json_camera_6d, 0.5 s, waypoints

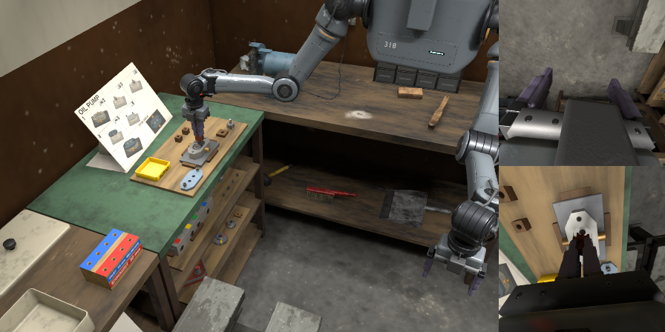R -200 -133 1656, 4 77 63, 92 22 -33, 11. L 486 277 1021, 5 77 63, -85 -30 43, 94. Base. Camera 1044, -5 -77 -63
{"right": {"position": [-0.200, -0.133, 1.656], "rotation": [0.399, -0.594, 0.698, 0.916, 0.222, -0.334], "gripper": 0.011}, "left": {"position": [0.486, 0.277, 1.021], "rotation": [-0.521, 0.558, -0.645, -0.852, -0.297, 0.431], "gripper": 0.094}, "base": [0.000, 0.000, 0.000]}

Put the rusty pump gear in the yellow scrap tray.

{"right": {"position": [-0.257, -0.126, 1.610], "rotation": [0.391, -0.503, 0.771, 0.903, 0.370, -0.216], "gripper": 0.000}, "left": {"position": [0.486, 0.277, 1.021], "rotation": [-0.521, 0.558, -0.646, -0.852, -0.298, 0.430], "gripper": 0.094}, "base": [0.000, 0.000, 0.000]}
